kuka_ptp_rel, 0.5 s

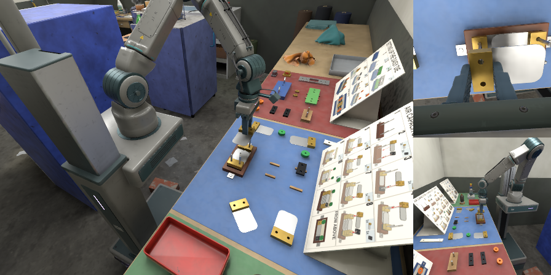R joints 16 44 -65 125 55 45 -22, 208 -379 117, -4 -5 -100, -100 6 4, 28. Torso joints 563. Base. Camera -372 -514 588, 67 35 -66, 42 -90 -5

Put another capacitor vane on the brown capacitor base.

PTP_REL {A1 1.02, A2 1.05, A3 1.93, A4 0.29, A5 1.71, A6 -1.71, A7 -0.92}
GRIP(14.6)
